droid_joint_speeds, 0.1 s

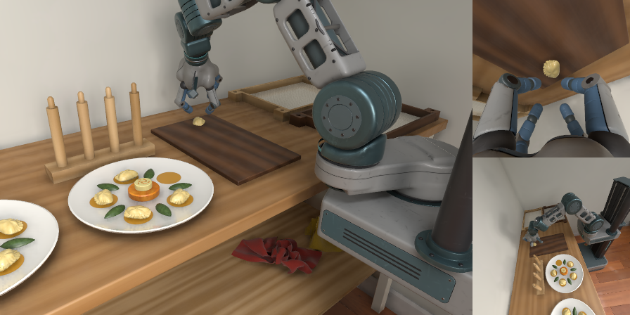R joints -63 57 34 88 27 34 -15, 664 65 74, 37 -35 -86, 93 8 36, 57, tips 0 -38 158, 38 0 158, 0 38 158, -38 0 158. Torso joints 570. Base. Camera -176 720 435, 64 -62 -45, -68 -73 4

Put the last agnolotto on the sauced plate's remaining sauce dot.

[0.01, 0.03, 0.13, 0.09, -0.13, -0.23, 0.05, 0.65, 0.000, 0.000, 0.000, 0.000, 0.000, 0.000, 0.000, 0.000, 0.000, 0.000, 0.000, 0.000, 0.000, 0.000, 0.000, 0.00]
